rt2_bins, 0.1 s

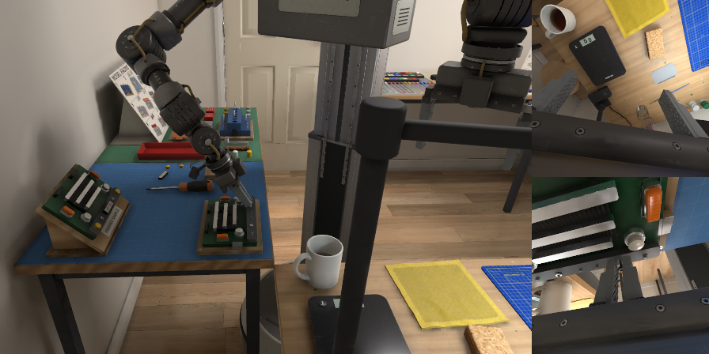R 311 -73 52, -32 38 -87, -77 -63 1, 8. L 398 412 363, 0 0 -100, 0 100 0, 110. Camera 998 479 590, -72 -51 -47, -59 81 2

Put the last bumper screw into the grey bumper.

0 128 128 127 128 128 128 255 128 128 128 128 128 128 0
